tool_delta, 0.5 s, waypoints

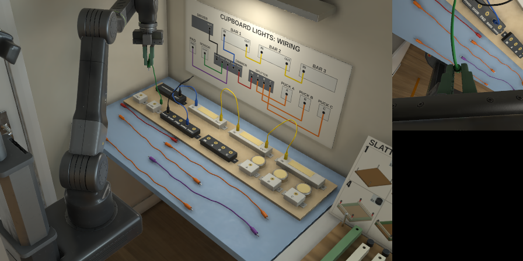R -168 909 1592, -1 97 -24, 100 0 -3, 12. Camera 1233, 1 61 79, 100 -1 0

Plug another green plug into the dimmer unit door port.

R469439437500504500488
